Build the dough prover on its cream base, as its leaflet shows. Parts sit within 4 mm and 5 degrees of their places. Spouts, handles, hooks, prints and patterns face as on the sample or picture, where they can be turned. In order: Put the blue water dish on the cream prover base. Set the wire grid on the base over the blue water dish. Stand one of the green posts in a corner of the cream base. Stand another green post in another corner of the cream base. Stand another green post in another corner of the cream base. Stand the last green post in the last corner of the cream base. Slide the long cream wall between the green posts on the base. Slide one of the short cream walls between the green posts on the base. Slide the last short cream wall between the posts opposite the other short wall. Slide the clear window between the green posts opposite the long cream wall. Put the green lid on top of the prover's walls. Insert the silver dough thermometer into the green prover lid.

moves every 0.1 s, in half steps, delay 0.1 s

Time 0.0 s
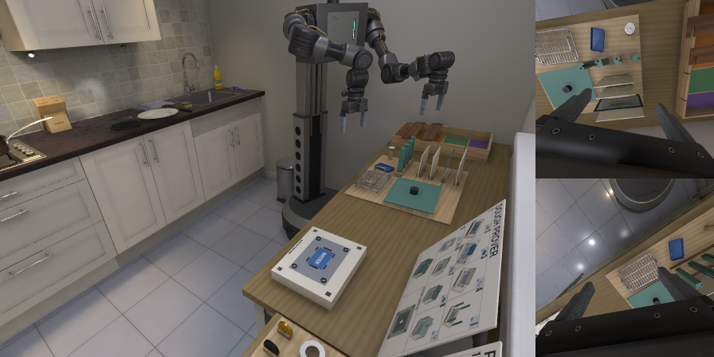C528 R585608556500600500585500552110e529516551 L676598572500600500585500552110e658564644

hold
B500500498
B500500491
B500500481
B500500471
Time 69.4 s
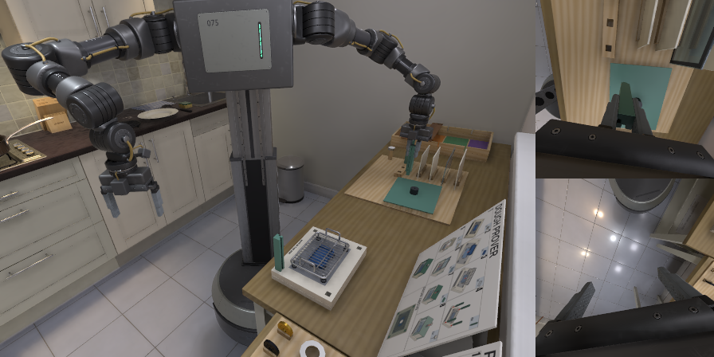C528 R404608408500600500600500497110e355516434 L641632525500600500570500428020e610527564

L465492378500524500500
L465492378500524500500
L465492378499522502500e541512424
L468492388499520502500e534516425
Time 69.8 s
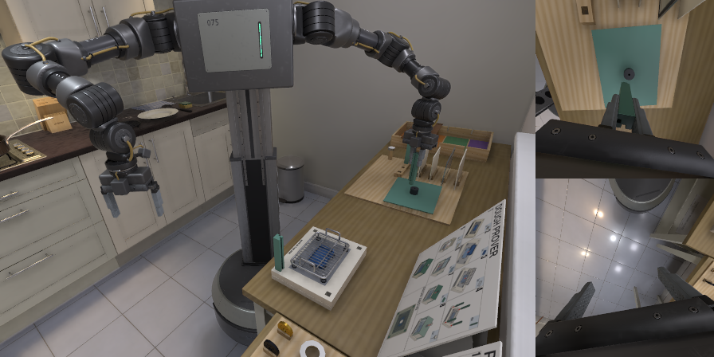C528 R404608408500600500600500497110e355516434 L634631502501600500558500418020e617529551

L472492403500518500500
L481494429500514500500
L486498452500510500500e509516465
L492498477e498518488
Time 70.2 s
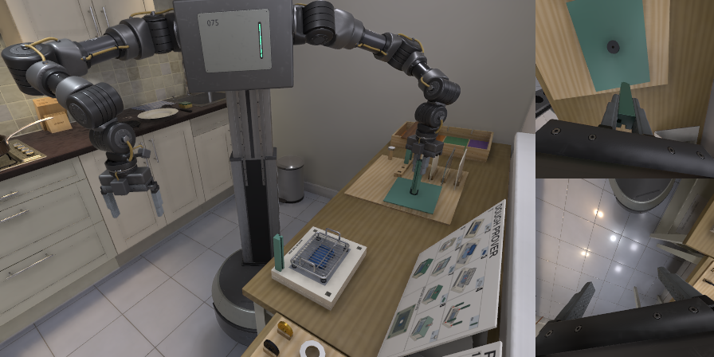C528 R404608408500600500600500497110e355516434 L630630487501600500549500413020e622531539

hold
hold
hold
hold
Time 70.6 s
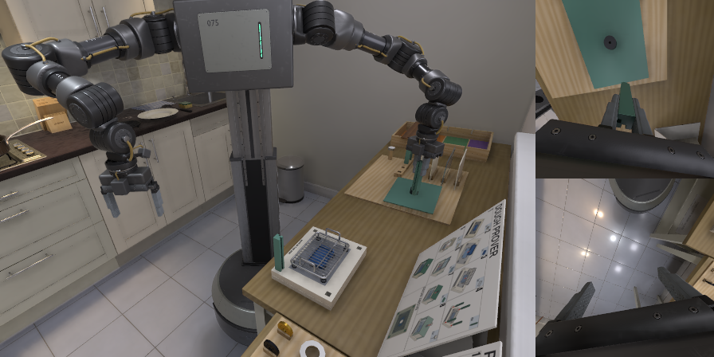C528 R404608408500600500600500497110e355516434 L629630486500600500549500413020e621533539

B500500496
B500500485
B500500469
R497500501 L499498497 B500500452
R495502502 L497498497 B500500440
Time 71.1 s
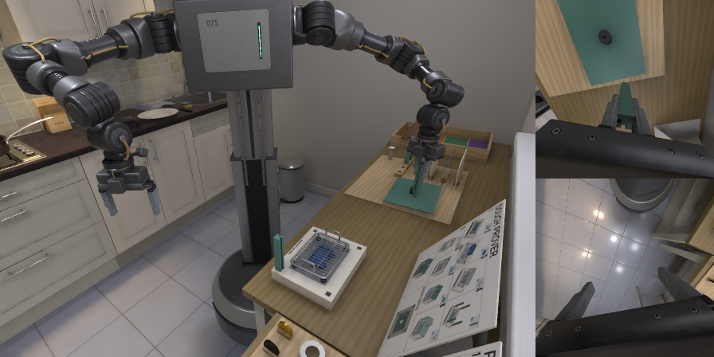C528 R398608412500600500600500492110e348516444 L627630477500600500544500410020e621533528

B500500431
L496498498 B500500427
R499498502 B500500427
R499498502 B500500432
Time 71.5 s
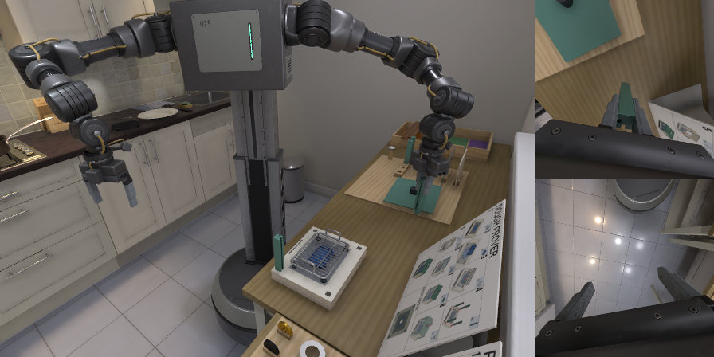C528 R375608429500600500596500472110e333516471 L613630447501600500525500403020e618533497

B500500441
B500500452
R503500499 L502500501 B500500467
L504500502 B500500484
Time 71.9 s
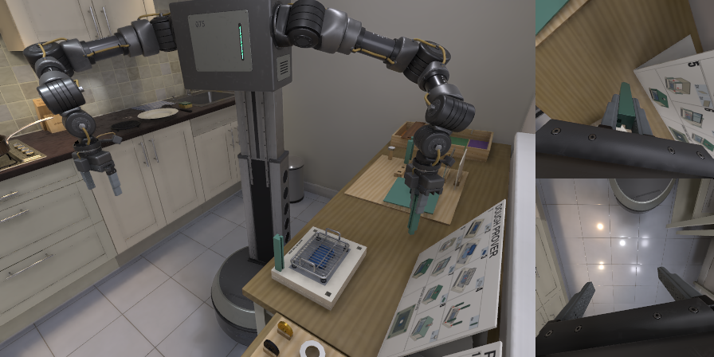C528 R360608446500600500590500457110e326516492 L598629425501600500509500400020e612533476

R503498497 B494500492
R503498497 L505502504 B480500487
B464501475
R502496512 L502496510497500501500 B451501465
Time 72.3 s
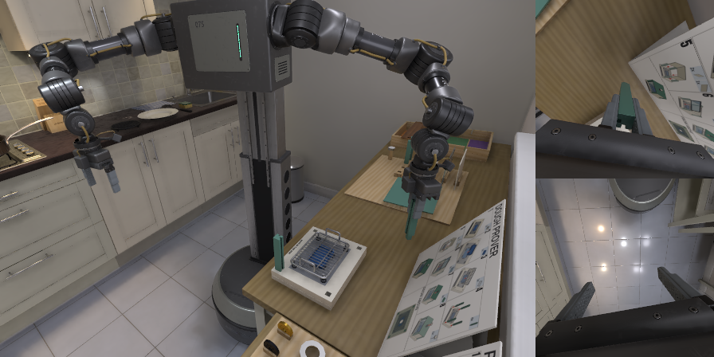C528 R360609453500600501589500454110e329516504 L596630424501600501505501400020e613533477

B443502460
L499496506 B441502459
R501498503 B447502462
B457501470
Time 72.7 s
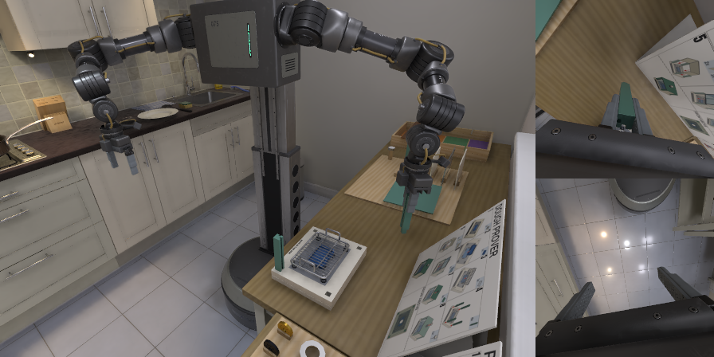C528 R364608489500600500583500444110e338516541 L595629433500600499494499400020e618533482

B471501480
R498504490 B487500491
R497504492 L497500497
hold
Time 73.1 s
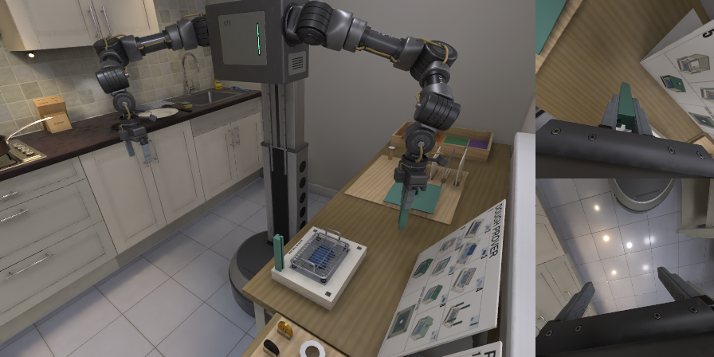C528 R367607503500600500580500440110e342516553 L595629435500600499489499401020e620533483

hold
hold
hold
hold
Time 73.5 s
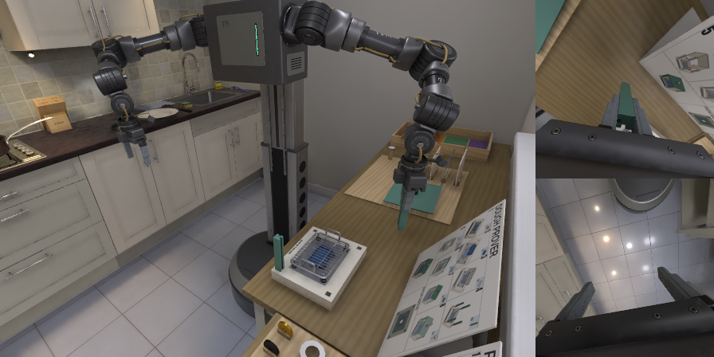C528 R366608502500600500580500440110e342516552 L595630435500600500489500401020e619533483

hold
hold
L493488495
L489474491500502500500
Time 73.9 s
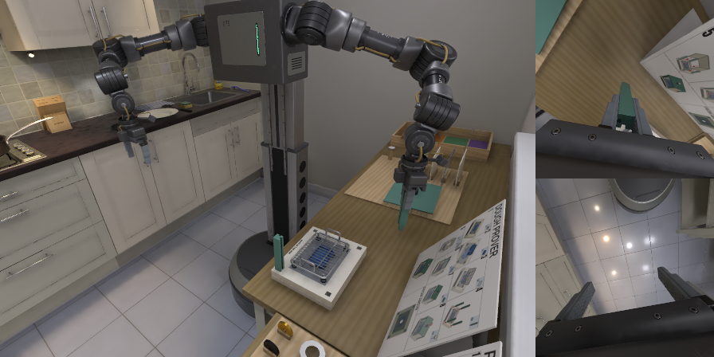C528 R366608502500600500580500440110e342517552 L595630435500600500489500401020e620532483

L480450485500506500500
L471430477500508500500e505442459
L458416467500510500500e503414438
L446418457500512500500e491408420
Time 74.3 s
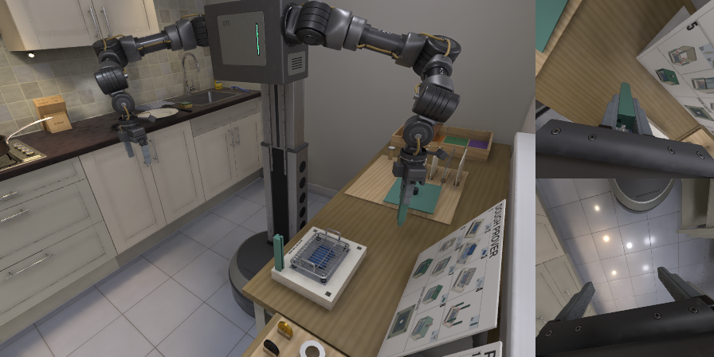C528 R367608502500600500580500440110e342516552 L591619431500600499485499401020e620523476

L431438447500516500500e473418401
L421462436502520501500e454430384
L411490429502522501500e436444375
L403504421500524500500
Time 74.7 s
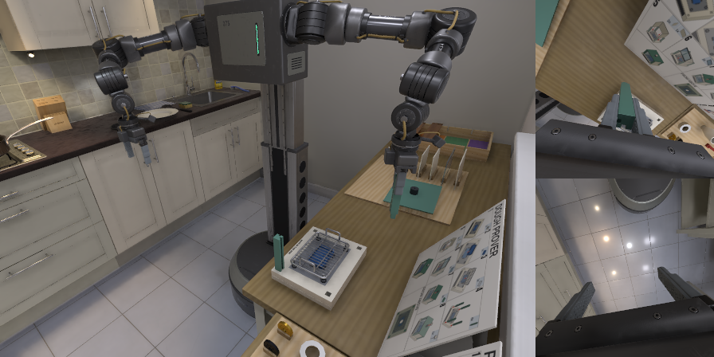C528 R367608502500600500580500440110e342517552 L578609421500600500474500403020e612508456

L401514422500526500500
Re500498500 L401514422500526500500e409496398
L401514422500524500500
L402514425499524502500
